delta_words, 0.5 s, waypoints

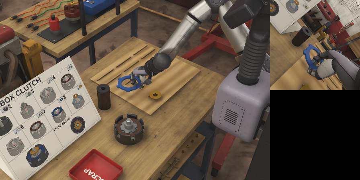R 15 997 1130, -2 100 1, -79 -3 62, 17, tips 12 25 104, 19 55 105, 6 56 105, -8 36 46. Base. Camera 1938, 0 67 74, 100 0 0

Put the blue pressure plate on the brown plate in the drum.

R right 10 up 20 near 140 ccw 20 tipleft 1 close 15t504525490i498485495m498486493r500500500 B500500500
